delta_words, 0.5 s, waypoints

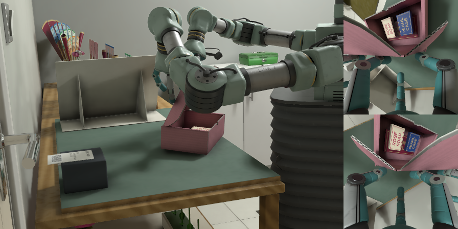R 43 234 1481, -24 89 -39, -52 -45 -73, 53, tips 0 -43 146, 25 16 145, -27 16 145. L -7 234 1337, 6 89 45, -4 45 -89, 54, tips 0 43 146, 26 -17 144, -27 -15 145. Base. Camera 439, -1 23 97, 100 4 0

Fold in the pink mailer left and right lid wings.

R right 18 down 14 near 6 tipaway 4 ccw 2 tipleft 2 close 15t500507499i495496500m506496500 L right 18 down 16 near 4 tipnear 2 cw 1 tipleft 4 open 6t500493501i509497503m494496502 B500500500
